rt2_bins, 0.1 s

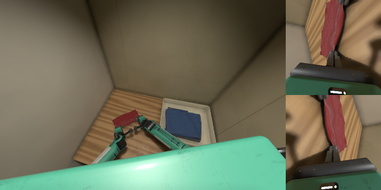R 548 -25 22, 64 41 -65, 62 21 75, 2. L 496 124 22, 76 7 -65, -62 -22 -75, 2. Base. Head -9 52. Camera 128 -11 906, 61 -9 -79, -15 -99 0

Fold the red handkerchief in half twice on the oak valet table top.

0 126 129 128 128 128 128 248 126 129 128 128 128 128 244 128 128 128 128 128
